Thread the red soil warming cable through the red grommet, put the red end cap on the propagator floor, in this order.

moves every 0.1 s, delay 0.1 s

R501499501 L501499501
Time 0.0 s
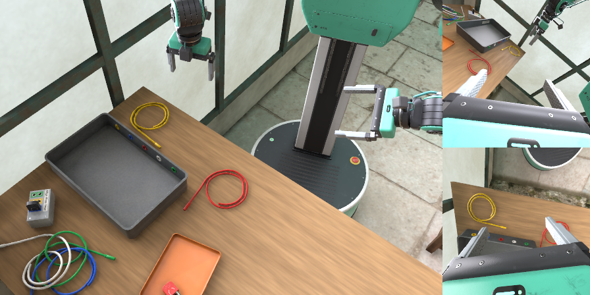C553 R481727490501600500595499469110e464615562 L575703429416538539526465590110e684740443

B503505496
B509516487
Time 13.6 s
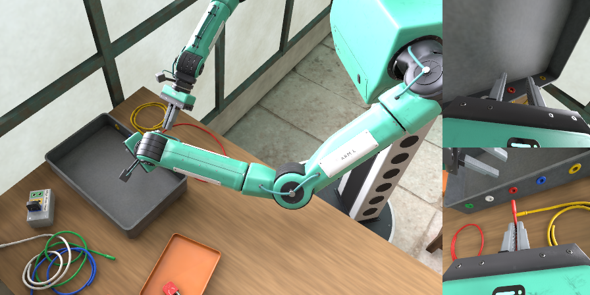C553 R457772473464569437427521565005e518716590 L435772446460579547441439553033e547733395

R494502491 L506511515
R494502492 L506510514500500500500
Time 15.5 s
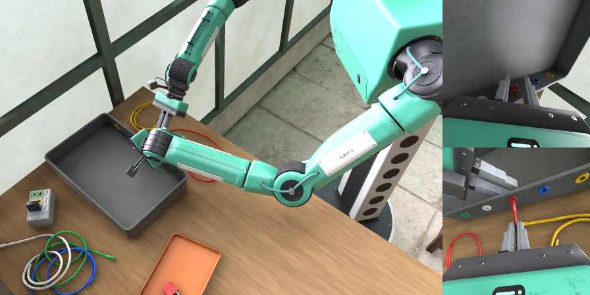C553 R452774468464569437426521564005e515717584 L437777453460579547441438553024e548736398

R498498495 L502499500
R498499496
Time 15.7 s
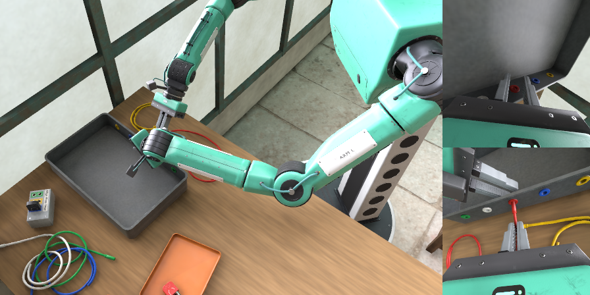C553 R451774467465569437426521564005e514717583 L437777454460578547441438553024e548736398

R497499496
R497499495
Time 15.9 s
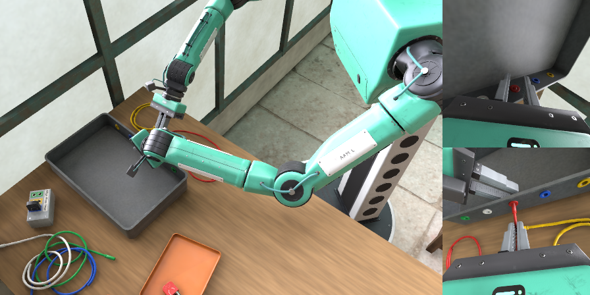C553 R450774466465569437426521564005e514717582 L437777454460579547441438553024e548736398

R497498495
R498499495
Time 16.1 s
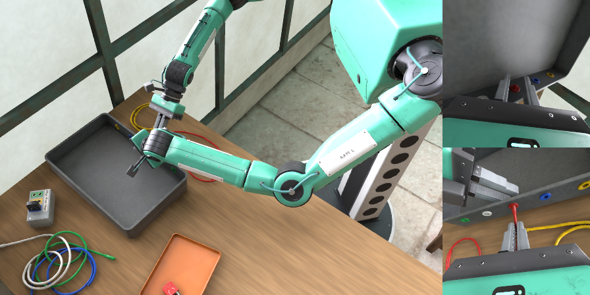C553 R450774465465569437426521564005e513717581 L437777454460579547441438553024e548736398

R498499495
R498499495
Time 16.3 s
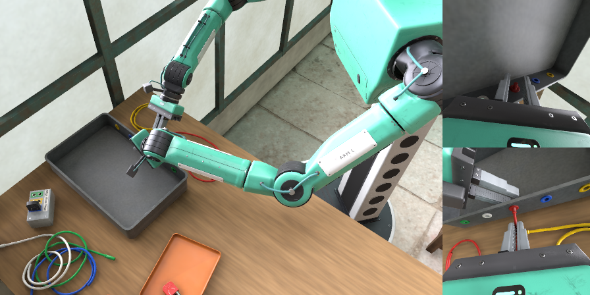C553 R449774464465569437426521564005e513717580 L437777454460579547441438553024e548736398

R497498496
R497499496
